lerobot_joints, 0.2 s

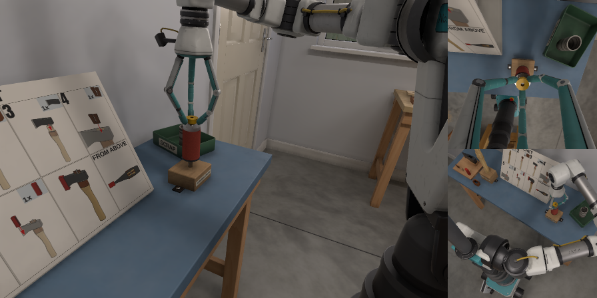R joints 95 54 -80 109 -89 98 -1, 483 -188 171, 0 0 -100, -56 -83 0, 24, tips 0 -18 199, 17 9 198, -16 9 199. Torso joints 254. Camera 246 391 392, 23 -87 -43, -95 -29 8
{"j1.pos": 95.0, "j2.pos": 53.9, "j3.pos": -80.5, "j4.pos": 109.5, "j5.pos": -88.7, "j6.pos": 97.8, "j7.pos": -0.8, "grip.pos": 14, "thumb_x.pos": 0.0, "thumb_y.pos": -18.2, "thumb_z.pos": 198.7, "index_x.pos": 16.9, "index_y.pos": 8.6, "index_z.pos": 198.4, "middle_x.pos": -16.1, "middle_y.pos": 9.3, "middle_z.pos": 198.6, "t1.pos": 253.8}

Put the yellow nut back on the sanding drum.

{"j1.pos": 95.0, "j2.pos": 54.0, "j3.pos": -80.4, "j4.pos": 109.4, "j5.pos": -88.7, "j6.pos": 97.6, "j7.pos": 36.6, "grip.pos": 6, "thumb_x.pos": 0.0, "thumb_y.pos": -9.7, "thumb_z.pos": 196.4, "index_x.pos": 3.9, "index_y.pos": 1.9, "index_z.pos": 193.7, "middle_x.pos": -4.2, "middle_y.pos": 1.2, "middle_z.pos": 193.9, "t1.pos": 253.4}
